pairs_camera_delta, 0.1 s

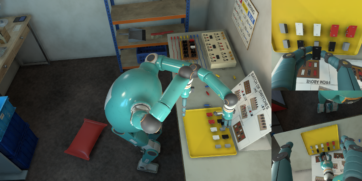R 271 71 1295, 12 66 74, 17 -75 64, 126, tips 0 -75 146, 12 74 147, -12 74 147. L 560 206 1466, 12 67 74, -1 -74 67, 19, tips 0 18 145, 12 -18 147, -12 -18 147. Base. Camera 2188, -12 -66 -74

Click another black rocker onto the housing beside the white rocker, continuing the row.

L: position x=-1 y=-7 z=+6 grip=-17 thumb thumb_x=+0 thumb_y=-27 thumb_z=-14 index index_x=+0 index_y=+22 index_z=-10 middle middle_x=+0 middle_y=+22 middle_z=-10
